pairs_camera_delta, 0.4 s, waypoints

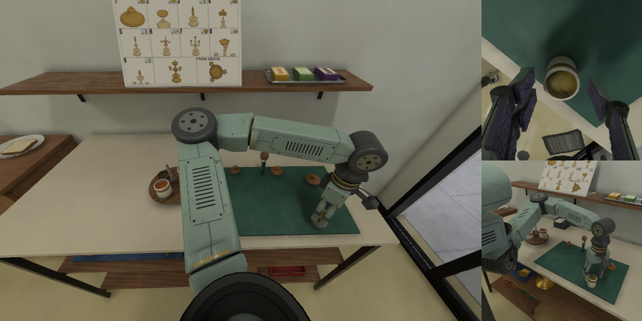R 263 161 531, 0 73 68, 71 -48 52, 59. Base. Camera 554, 0 -73 -68

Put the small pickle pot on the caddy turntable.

position x=+0 y=+14 z=+13 rotation rx=+0.0 ry=-0.1 rz=+0.1 grip=-40 | base forward=+0 left=+0 turn_left=+0.0
